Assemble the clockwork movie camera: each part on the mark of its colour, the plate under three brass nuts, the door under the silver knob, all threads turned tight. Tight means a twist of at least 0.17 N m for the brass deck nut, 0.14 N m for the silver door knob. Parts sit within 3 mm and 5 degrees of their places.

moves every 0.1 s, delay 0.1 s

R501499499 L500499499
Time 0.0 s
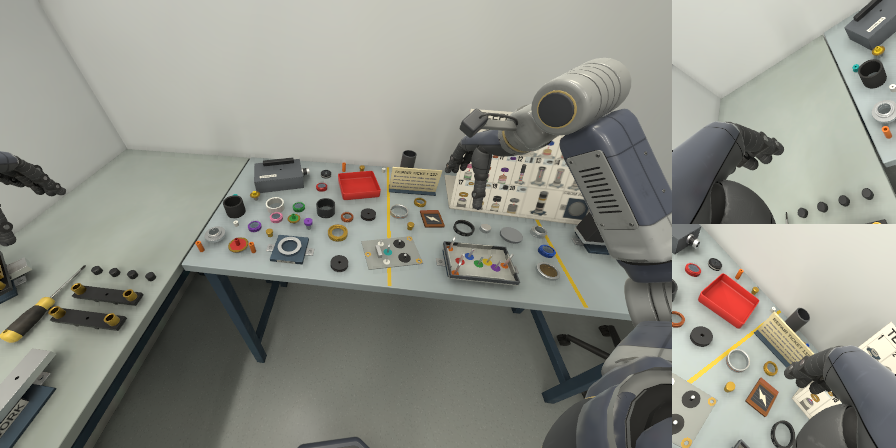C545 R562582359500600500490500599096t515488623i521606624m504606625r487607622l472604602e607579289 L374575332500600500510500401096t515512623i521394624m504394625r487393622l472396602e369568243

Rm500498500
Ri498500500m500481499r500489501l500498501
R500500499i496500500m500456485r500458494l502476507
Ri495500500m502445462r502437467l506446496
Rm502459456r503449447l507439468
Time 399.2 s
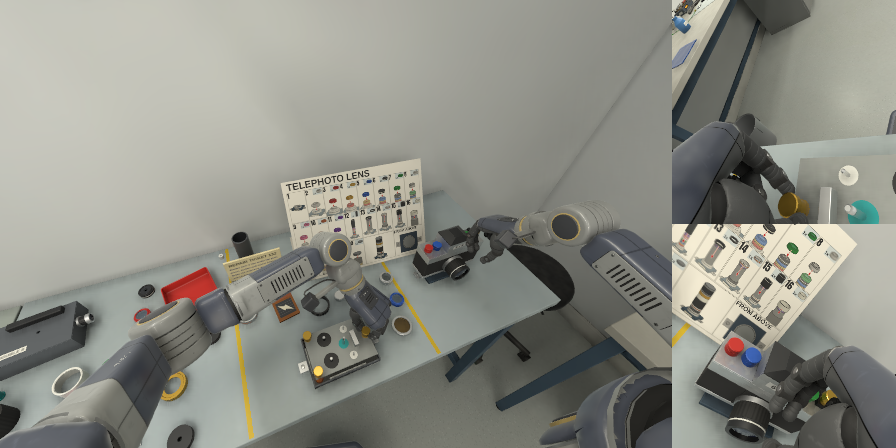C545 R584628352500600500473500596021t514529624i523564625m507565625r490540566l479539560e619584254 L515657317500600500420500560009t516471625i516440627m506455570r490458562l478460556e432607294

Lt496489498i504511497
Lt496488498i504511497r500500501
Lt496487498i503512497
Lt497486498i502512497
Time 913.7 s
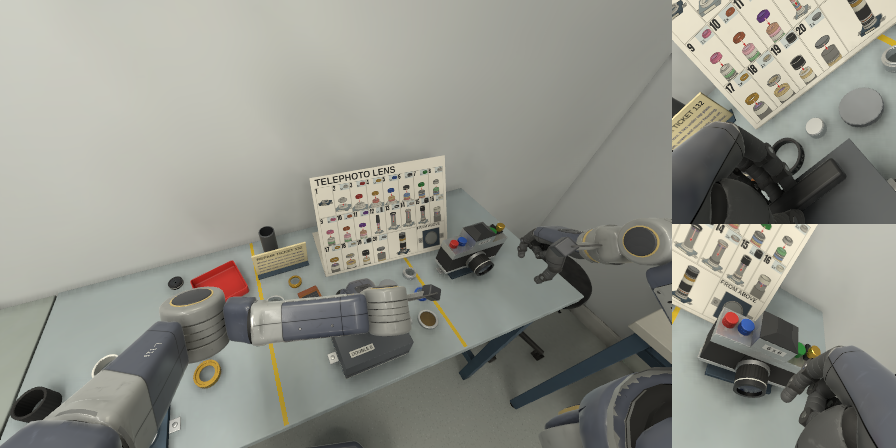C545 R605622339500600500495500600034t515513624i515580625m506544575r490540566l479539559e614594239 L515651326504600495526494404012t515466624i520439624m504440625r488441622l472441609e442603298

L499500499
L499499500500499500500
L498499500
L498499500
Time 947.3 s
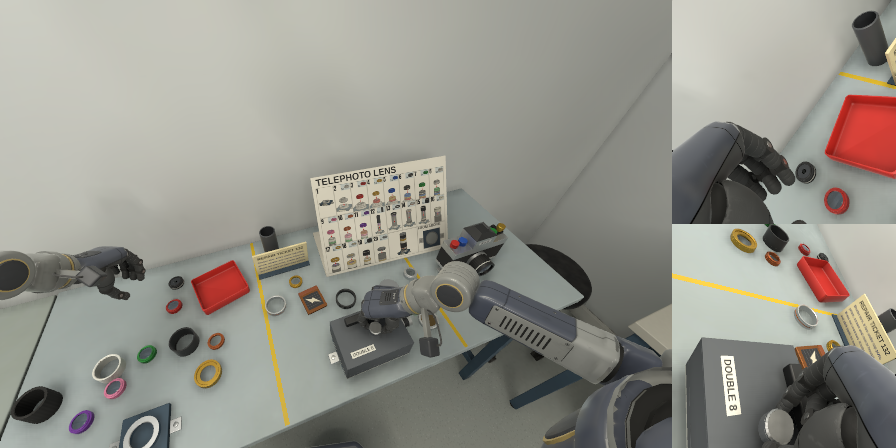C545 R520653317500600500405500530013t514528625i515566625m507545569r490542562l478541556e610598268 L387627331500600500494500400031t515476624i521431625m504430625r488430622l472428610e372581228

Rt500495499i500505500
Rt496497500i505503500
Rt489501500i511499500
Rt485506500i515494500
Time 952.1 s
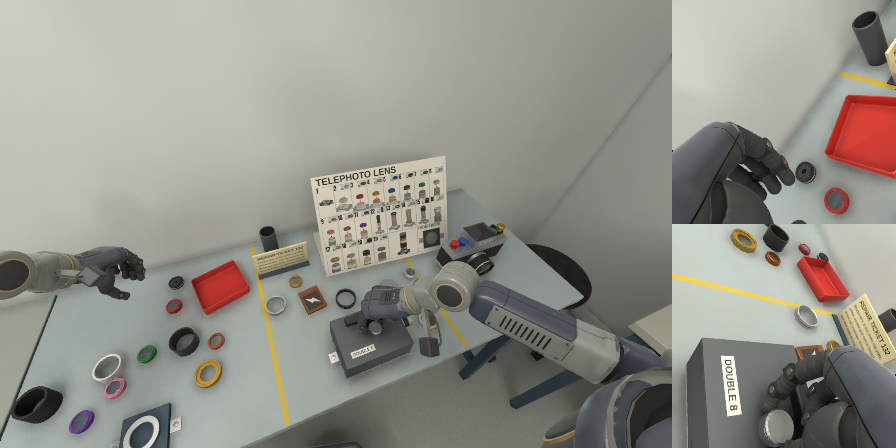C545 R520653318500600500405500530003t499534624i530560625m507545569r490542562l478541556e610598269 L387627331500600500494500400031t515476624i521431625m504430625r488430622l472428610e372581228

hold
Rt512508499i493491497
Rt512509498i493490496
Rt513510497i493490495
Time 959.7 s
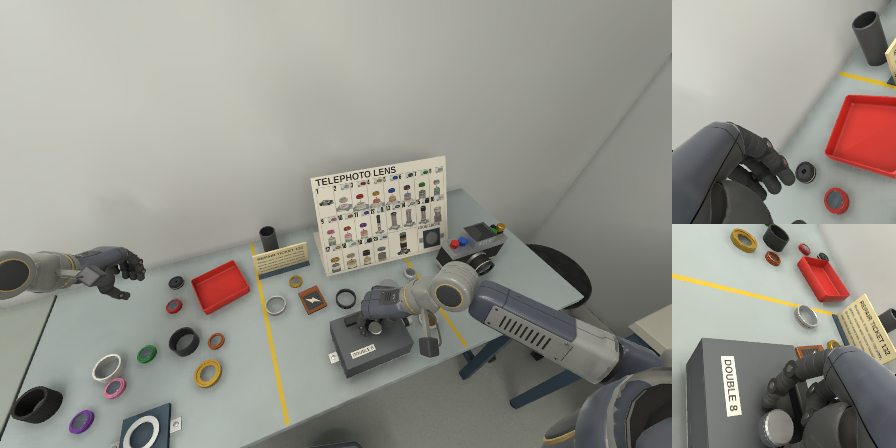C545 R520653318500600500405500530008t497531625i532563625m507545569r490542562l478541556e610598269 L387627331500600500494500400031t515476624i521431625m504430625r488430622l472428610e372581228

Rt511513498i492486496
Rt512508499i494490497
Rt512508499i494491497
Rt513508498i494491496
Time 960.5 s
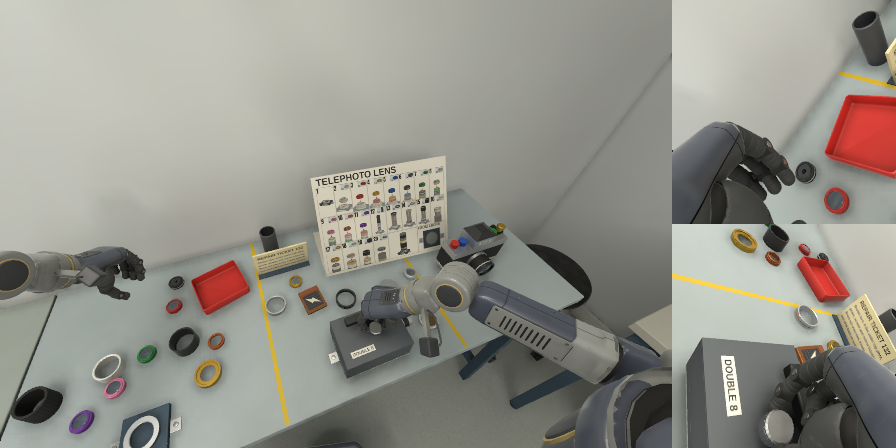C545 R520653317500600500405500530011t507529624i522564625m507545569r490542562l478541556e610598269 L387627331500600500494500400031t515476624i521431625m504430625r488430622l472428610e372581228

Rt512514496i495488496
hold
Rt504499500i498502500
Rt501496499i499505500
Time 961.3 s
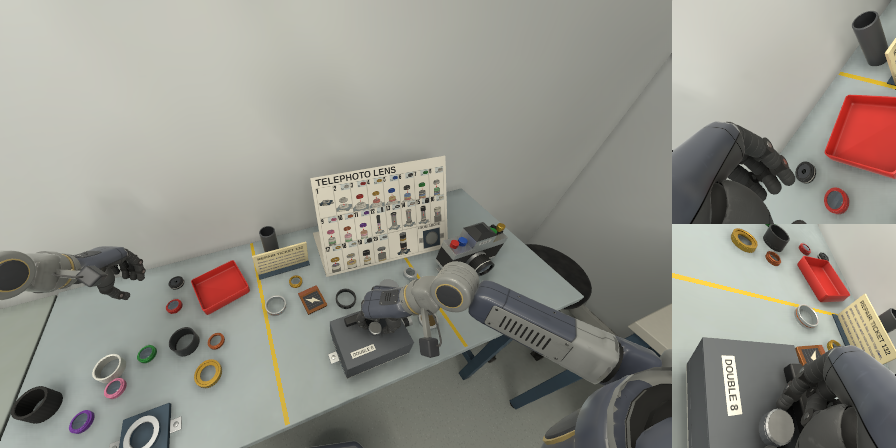C545 R520653317500600500405500530019t511523624i518570625m507545569r490542562l478541556e610598269 L387627331500600500494500400031t515476624i521431625m504430625r488430622l472428610e372581228

Rt488509500i512492500
Rt497510500i504491499
Rt506512499i496488497
Rt511514498i492486496
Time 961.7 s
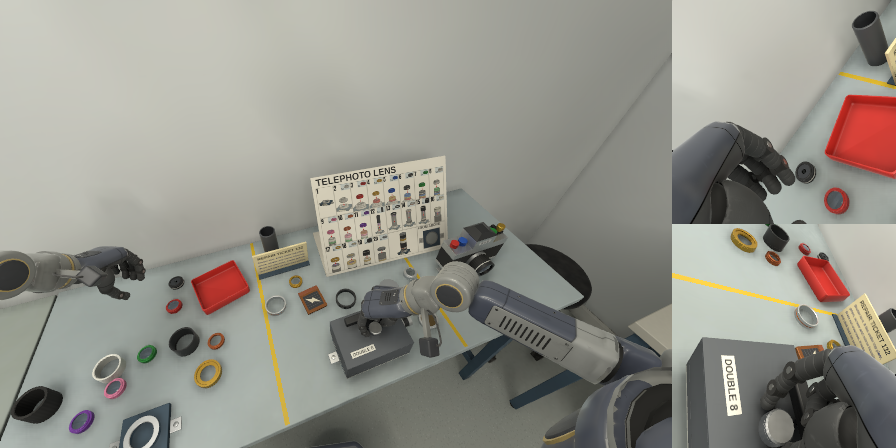C545 R521653318500600500405500530004t499534624i531560625m507545569r490542562l478541556e610598269 L387627331500600500494500400031t515476624i521431625m504430625r488430622l472428610e372581228

Rt512509499i493490497
Rt512508499
Rt513508499i494491496
Rt513509498i494490496
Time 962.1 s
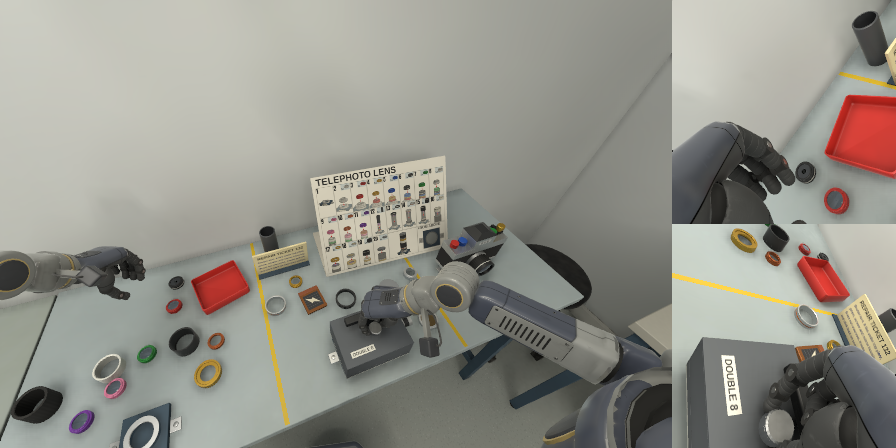C545 R520653318500600500405500530006t502532624i528561625m507545569r490542562l478541556e610598269 L387627331500600500494500400031t515476624i521431625m504430625r488430622l472428610e372581228

Rt513510497i493490496
Rt513511496i493490495
Rt512513496i493489496
Rt511514496i495488496
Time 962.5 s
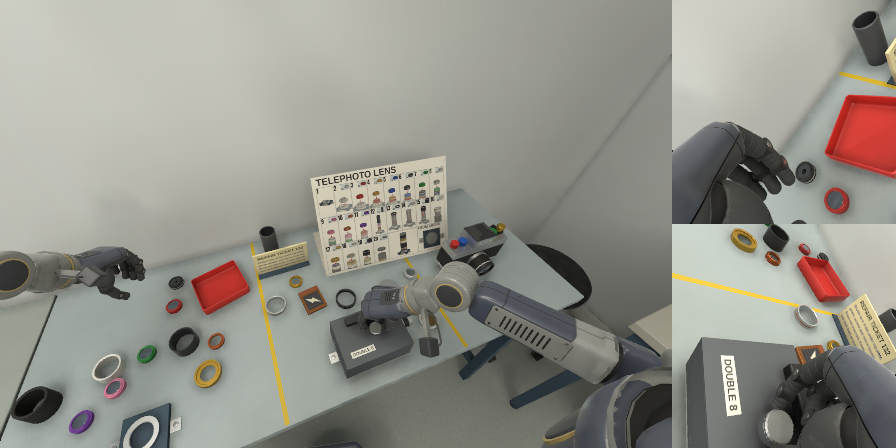C545 R520653317500600500405500530012t509528624i520565625m507545569r490542562l478541556e610598268 L387627331500600500494500400031t515476624i521431625m504430625r488430622l472428610e372581228

Rt510515496i497487496
Rt504499500i497501500
Rt502496500i499504500
Rt501495500i500505500
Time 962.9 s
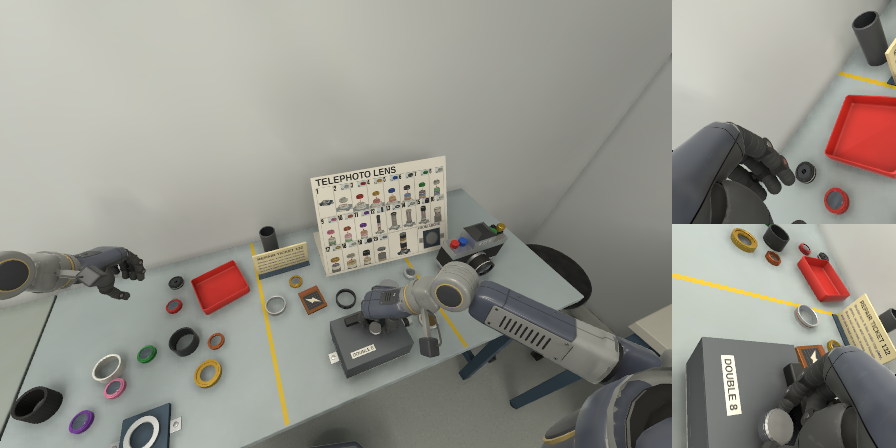C545 R520653317500600500405500530014t514527625i515567625m507545569r490542562l478541556e610598268 L387627331500600500494500400031t515476624i521431625m504430625r488430622l472428610e372581228

Rt497497500i504503500
Rt490501500i509500500
Rt485505500i514495500
Rt485508499i513492499
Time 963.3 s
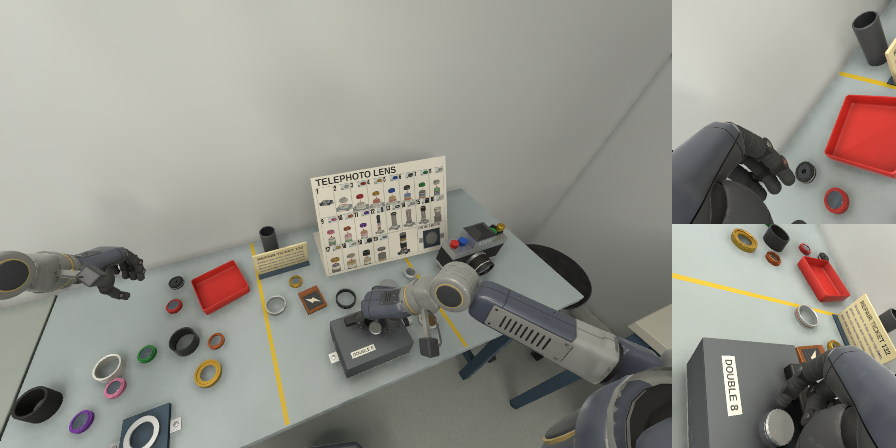C545 R520653317500600500405500530017t505525625i524569625m507545569r490542562l478541556e610598269 L387627331500600500494500400031t515476624i521431625m504430625r488430622l472428610e372581228

Rt492509499i507492499
Rt502511499i499490498
Rt510513499i494487497
Rt511513499i493487497
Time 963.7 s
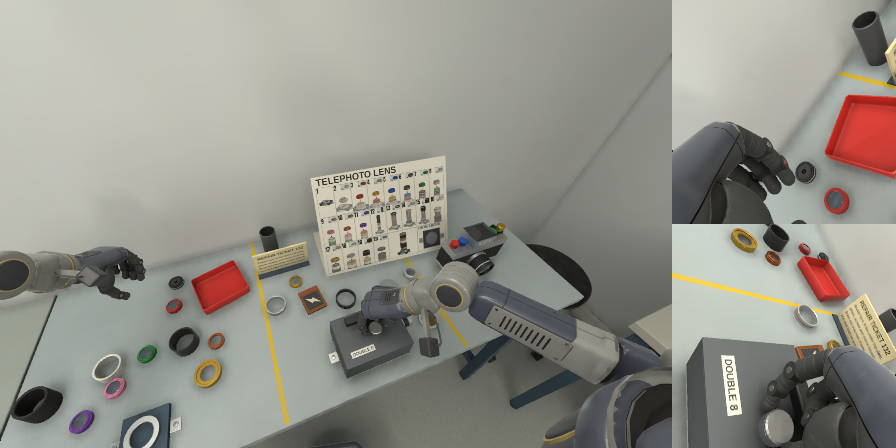C545 R521653318500600500405500530003t499534624i530560624m507545569r490542562l478541556e610598269 L387627331500600500494500400031t515476624i521431625m504430625r488430622l472428610e372581228

Rt512508500i494490498
Rt512508499i494491497
Rt513508498i493491496
Rt513509497i493491495
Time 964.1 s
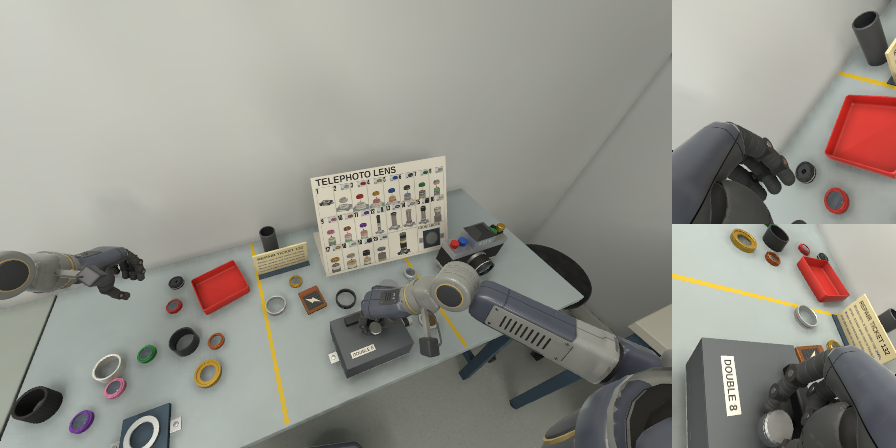C545 R520653318500600500405500530006t502532625i527561626m507545569r490542562l478541556e610598269 L387627331500600500494500400031t515476624i521431625m504430625r488430622l472428610e372581228

Rt514510496i493490495
Rt513512496i493489495
Rt512513496i494488496
Rt511514496
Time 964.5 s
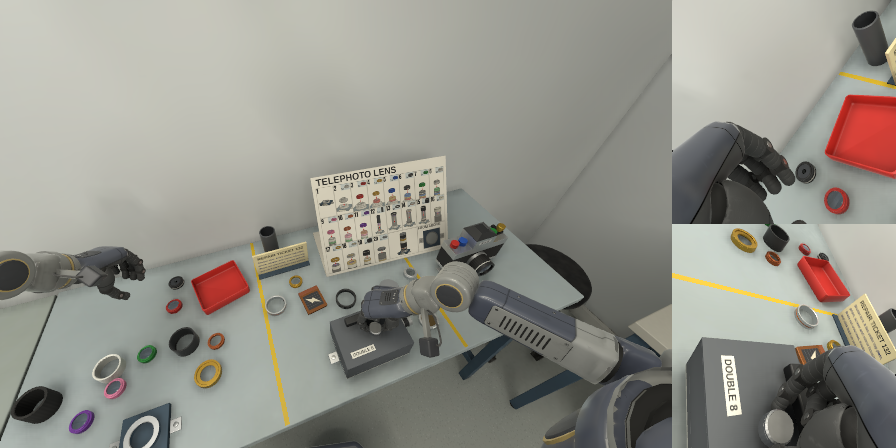C545 R520653317500600500405500530013t510528624i518565625m507545569r490542562l478541556e610598268 L387627331500600500494500400031t515476624i521431625m504430625r488430622l472428610e372581228

Ri499487497
Rt503498500i499503500
Rt501496500i499505500
Rt498496500i501504500
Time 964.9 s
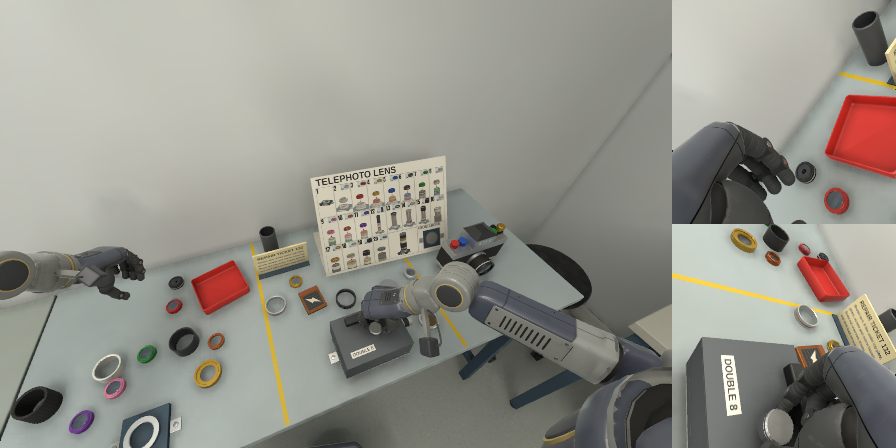C545 R520653317500600500405500530015t515526624i516568625m507545569r490542562l478541556e610598268 L387627331500600500494500400031t515476624i521431625m504430625r488430622l472428610e372581228

Rt493499500i507501500
Rt487503500i513497500
Rt484507500i514493500
Rt489508500i510492500
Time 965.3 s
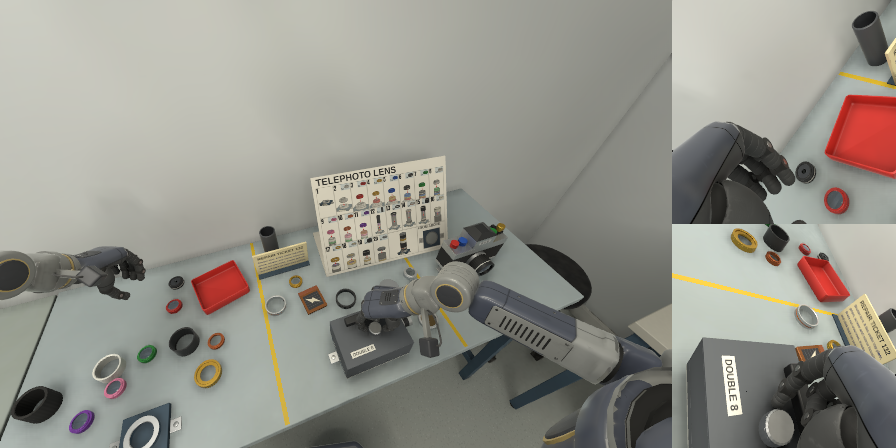C545 R520653317500600500405500530017t505525625i525569625m507545569r490542562l478541556e610598269 L387627331500600500494500400031t515476624i521431625m504430625r488430622l472428610e372581228

Rt498510499i502491499
Rt507513499i495488497
Rt511514498i492486496
Rt512508500i493490497
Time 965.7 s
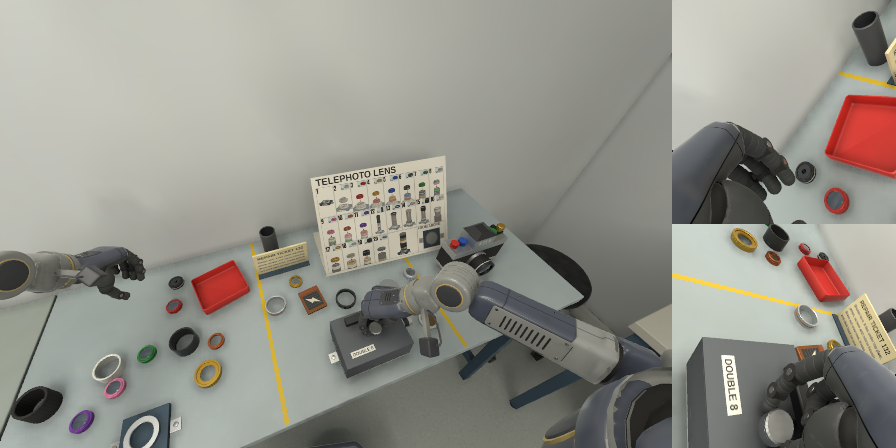C545 R521653317500600500405500530003t499535624i530560625m507545569r490542562l478541556e610598269 L387627331500600500494500400031t515476624i521431625m504430625r488430622l472428610e372581228

Rt512508499
Rt513508499i494491496
Rt513510497i494490495
Rt513511496i493490495
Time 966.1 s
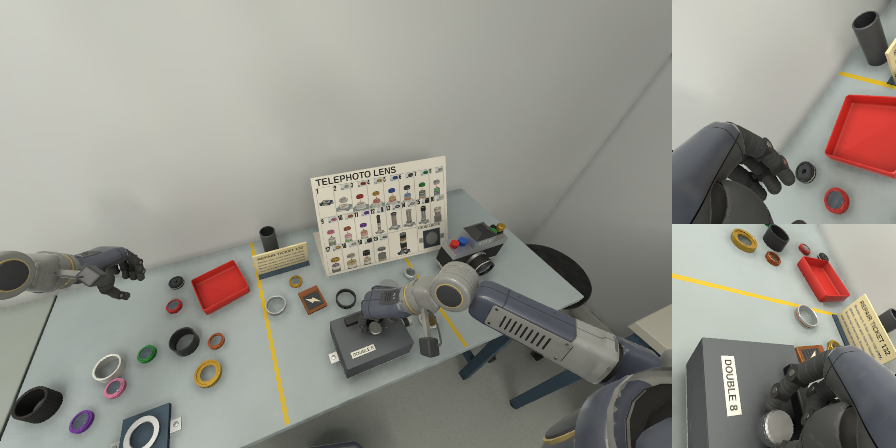C545 R520653318500600500405500530008t504531625i526562625m507545569r490542562l478541556e610598269 L387627331500600500494500400031t515476624i521431625m504430625r488430622l472428610e372581228

Rt513512496i493489495
Rt513513496i494488496
Ri496487496
Rt510514496i498487496
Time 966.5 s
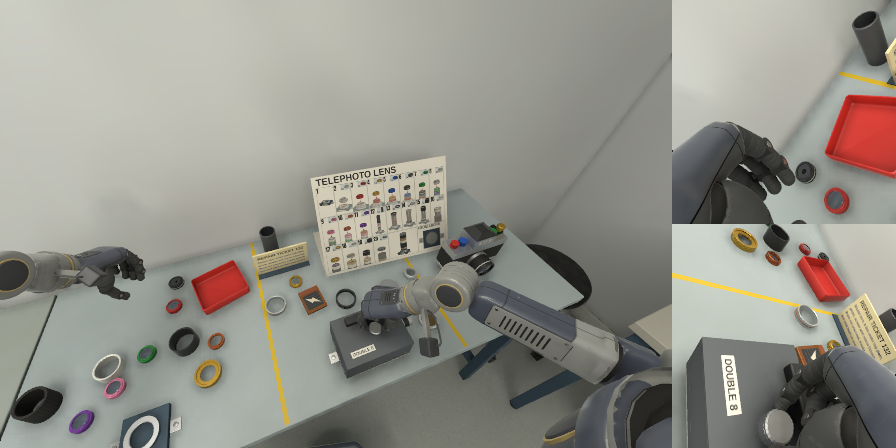C545 R520653318500600500405500530012t510528624i518566625m507545569r490542562l478541556e610598269 L387627331500600500494500400031t515476624i521431625m504430625r488430622l472428610e372581228

Rt504499500i497501500
Rt502496500i498504500
Rt501495500i499505500
Rt496498500i504503500
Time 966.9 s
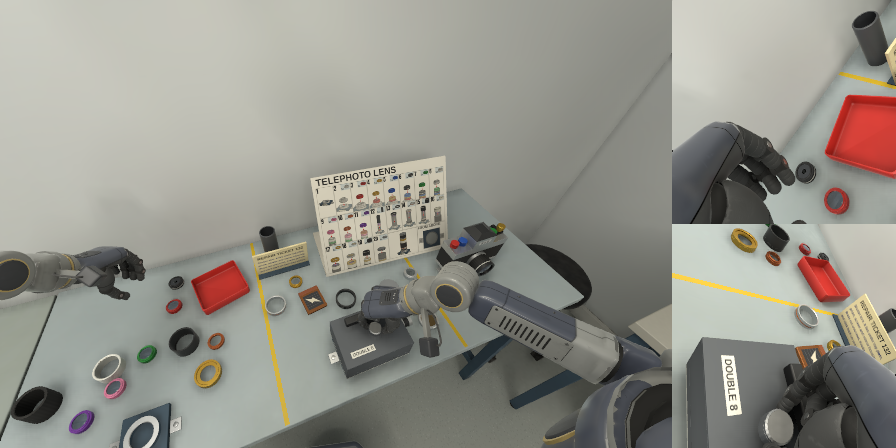C545 R520653317500600500405500530017t514525625i515569625m507545569r490542562l478541556e610598269 L387627331500600500494500400031t515476624i521431625m504430625r488430622l472428610e372581228

Rt489501500i511499500
Rt485506500i515494500
Rt486508499i513492499
Rt495509499i506491499
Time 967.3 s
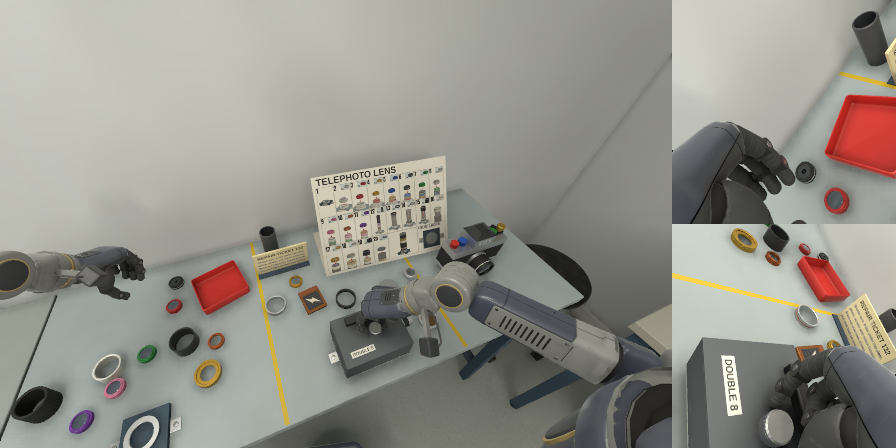C545 R520653317500600500405500530013t499528625i530565625m507545569r490542562l478541556e610598269 L387627331500600500494500400031t515476624i521431625m504430625r488430622l472428610e372581228

Rt504512499i497489498
Rt510514499i492487497
Rt512509500
R500500499t512508500
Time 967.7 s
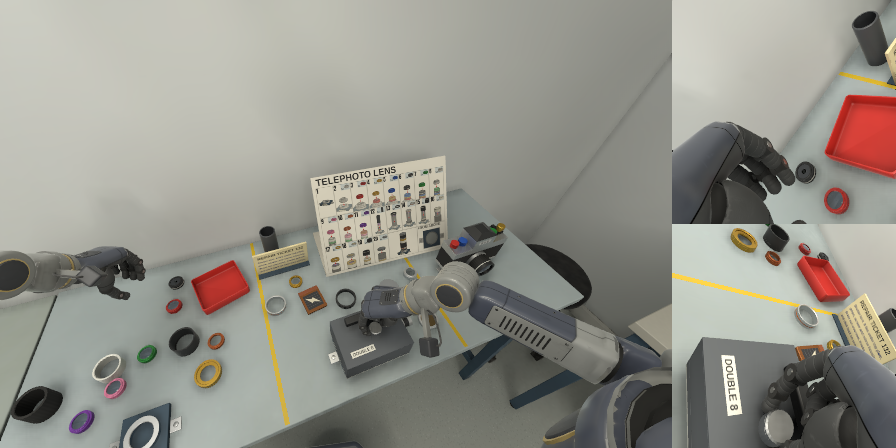C545 R520653317500600500405500530004t500534624i529560625m507545569r490542562l478541556e610598269 L387627331500600500494500400031t515476624i521431625m504430625r488430622l472428610e372581228

Rt513508499i495491497
Rt513509498i494491496
Rt513510497i493491496
Rt513511496i493490495
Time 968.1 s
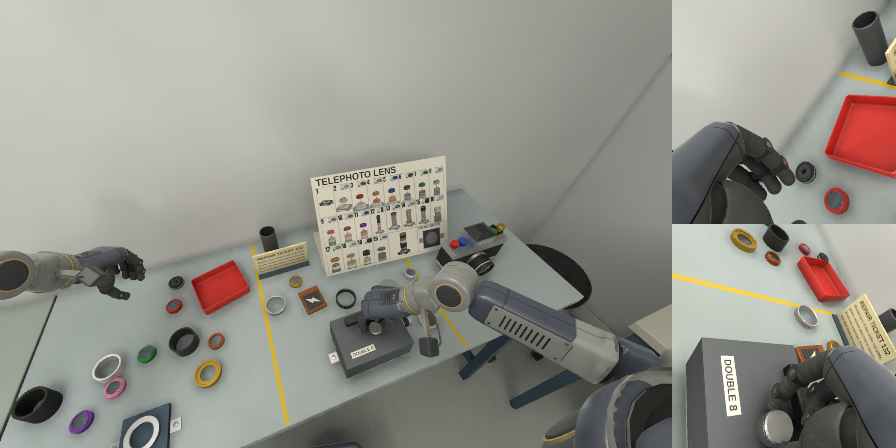C545 R520653318500600500405500530009t504530625i525563625m507545569r490542562l478541556e610598269 L387627331500600500494500400031t515476624i521431625m504430625r488430622l472428610e372581228

Rt513512496i494489496
Rt512514496i495488496
Rt511515496i496487496
Rt505500500i496501500
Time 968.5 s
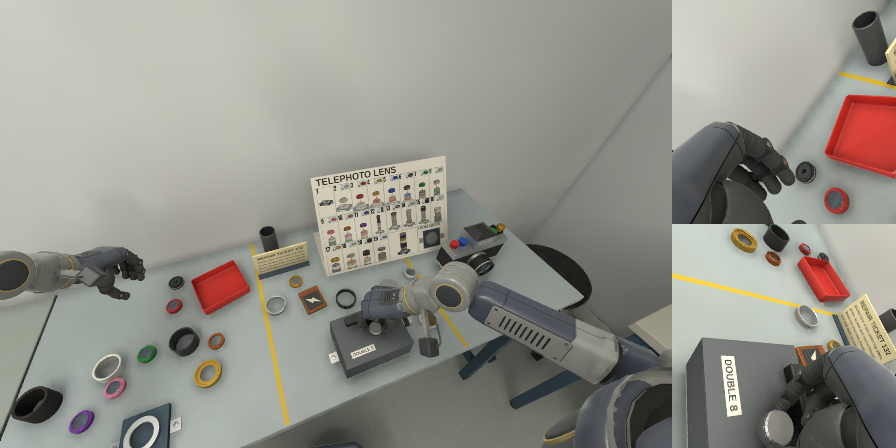C545 R520653317500600500405500530013t511527624i518565625m507545569r490542562l478541556e610598269 L387627331500600500494500400031t515476624i521431625m504430625r488430622l472428610e372581228

Rt503498500i498504500
Rt502496500i500505500
Rt499497500i503504500
Rt492499500i508501500
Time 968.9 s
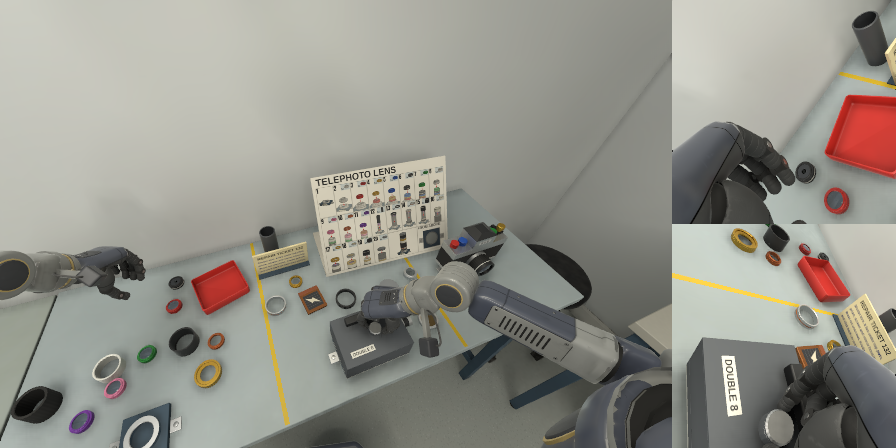C545 R520653317500600500405500530018t514524625i515570625m507545569r490542562l478541556e610598269 L387627331500600500494500400031t515476624i521431625m504430625r488430622l472428610e372581228

Rt486504500i514496500
Rt484508500i514492500
Rt490509499i508492499
Rt500511499i500490498
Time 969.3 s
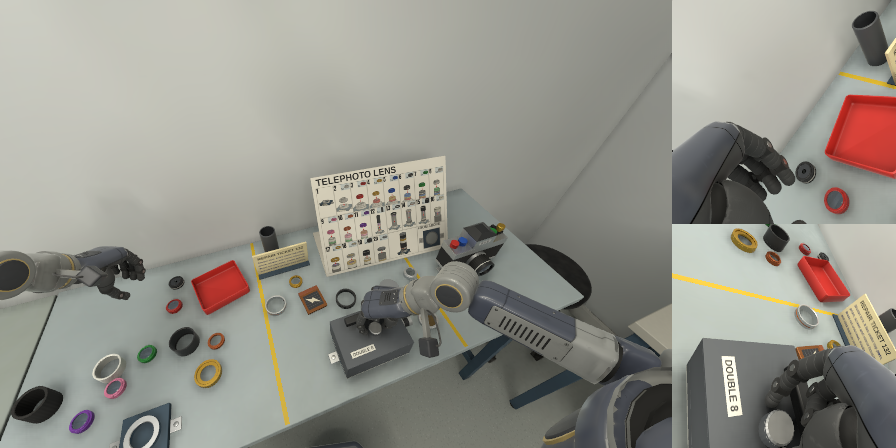C545 R520653318500600500405500530010t497530625i532564625m507545569r490542562l478541556e610598269 L387627331500600500494500400031t515476624i521431625m504430625r488430622l472428610e372581228

Rt509513499i494487497
Rt512513498i493487496
Rt513508499i494490497
Ri494491497
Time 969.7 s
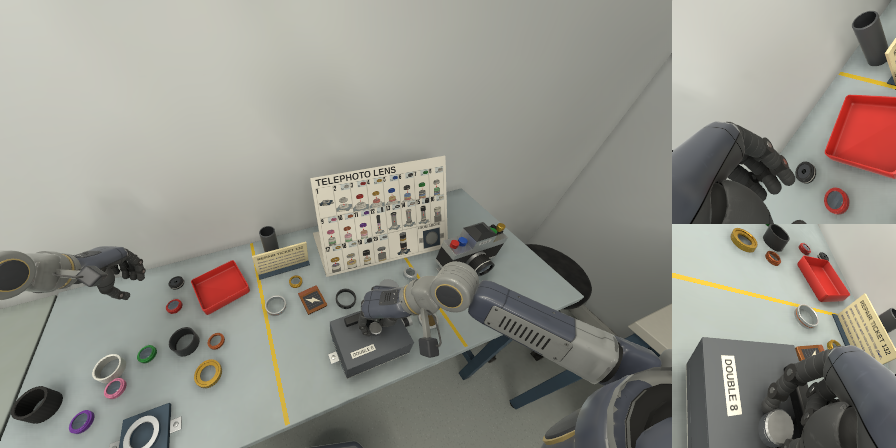C545 R520653318500600500405500530003t499534624i529560625m507545569r490542562l478541556e610598269 L387627331500600500494500400031t515476624i521431625m504430625r488430622l472428610e372581228

Rt513508498i493491496
Rt513510498i493491496
Rt513511497i493490496
Rt513512497i494489496
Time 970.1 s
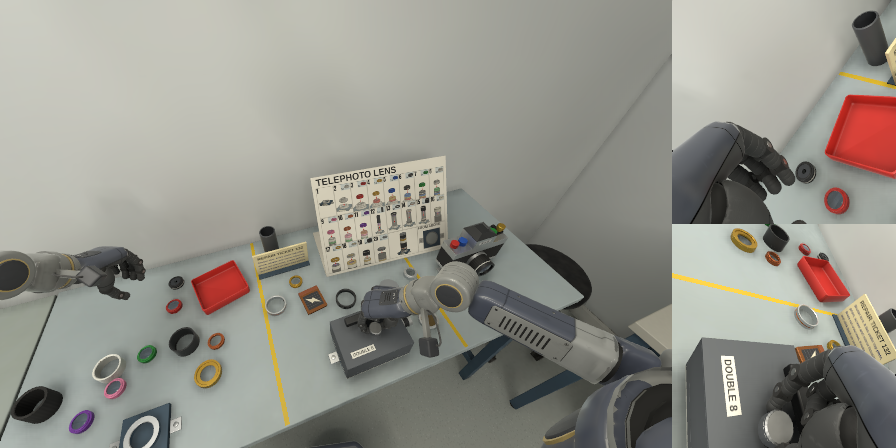C545 R520653317500600500405500530010t505530624i524563625m507545569r490542562l478541556e610598269 L387627331500600500494500400031t515476624i521431625m504430625r488430622l472428610e372581228

Rt513513496i494488496
Rt512514496
Rt511515496
Rt505499500i498502500
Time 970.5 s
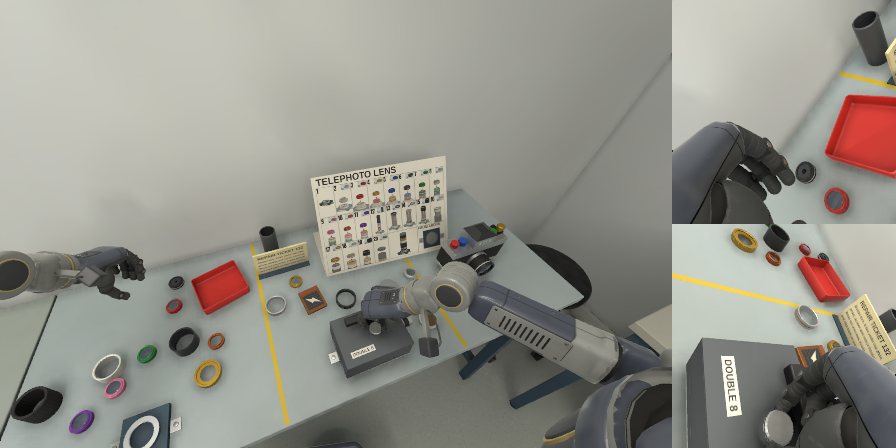C545 R520653318500600500404500530013t512527625i516565625m507545569r490542562l478541556e610598269 L387627331500600500494500400031t515476624i521431625m504430625r488430622l472428610e372581228

Rt503496500i498505500
Rt502496499i500505499
Rt495498499i505503499
Rt488502500i512499500
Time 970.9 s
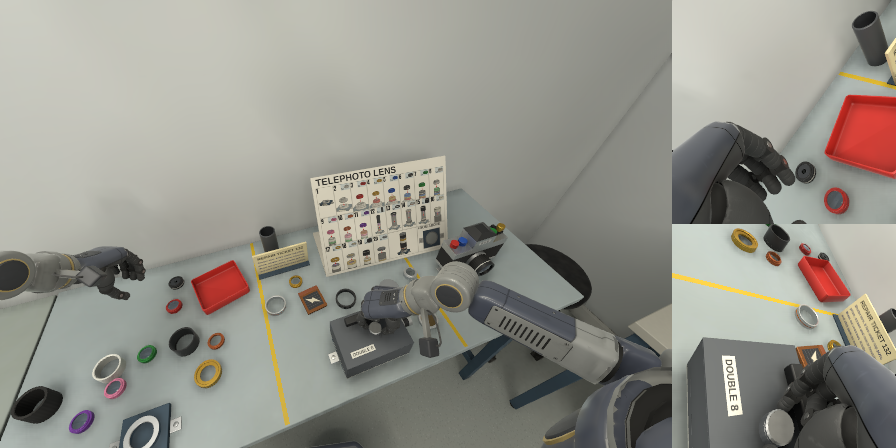C545 R520653317500600500405500530019t513523624i517570625m507545569r490542562l478541556e610598269 L387627331500600501494501400031t515476624i521431625m504430625r488430622l472428610e372581228

Rt484507500i515494500
Rt488509500i512492500
Rt496510499i503491499
Rt506512499i496488498
